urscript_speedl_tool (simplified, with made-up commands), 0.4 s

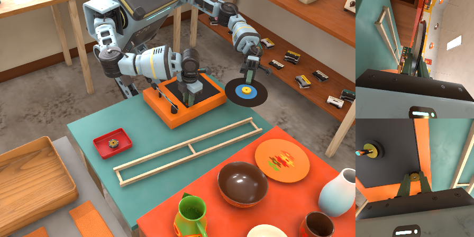R 68 954 1022, 1 100 0, 61 0 -79, 24. L 319 898 1079, -27 1 -96, 1 -100 -1, 13. Camera 1030, 2 72 69, 100 -3 0

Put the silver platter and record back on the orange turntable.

right: speedl(in_tool([0.000, 0.000, 0.000, -0.01, -0.01, 2.10]), a=5)
right: rq_move(254)
left: speedl(in_tool([0.000, 0.000, 0.000, 0.00, 0.00, 0.00]), a=5)
left: rq_move(255)
